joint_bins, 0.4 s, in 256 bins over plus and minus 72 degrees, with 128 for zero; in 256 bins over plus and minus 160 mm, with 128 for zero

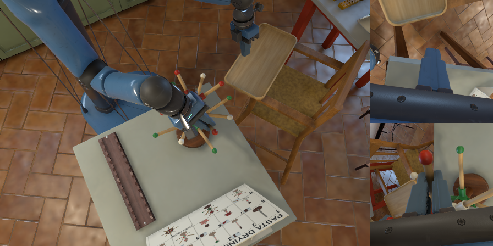R joints 19 13 115 18 -98 -152, 575 -310 1099, 56 14 -82, -49 -74 -46, 10. L joints -14 25 80 6 -89 -111, 626 57 978, 25 -16 -95, 77 -56 30, 0. Torso joints 792. Base. Camera 620 -616 1859, -13 35 -93, 96 29 -3

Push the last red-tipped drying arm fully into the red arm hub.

127 127 129 128 128 128 14 128 128 128 128 128 128 0 128 128 128 128
